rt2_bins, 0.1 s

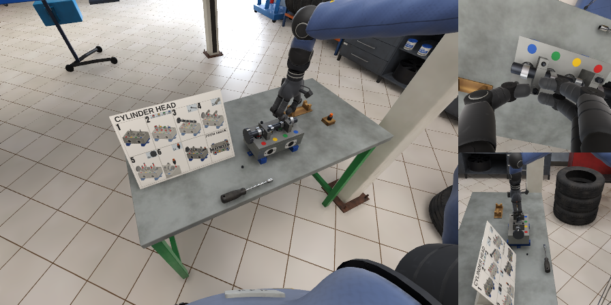R 767 -403 975, 0 0 -100, -43 90 0, 11, tips 0 -18 159, 15 16 160, -15 17 160. Base. Head -12 49. Camera 133 -24 1541, 64 -13 -76, -21 -98 0

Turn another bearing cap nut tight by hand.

0 129 127 128 128 128 164 236 128 128 128 128 128 128 128 128 128 128 128 128 128 128
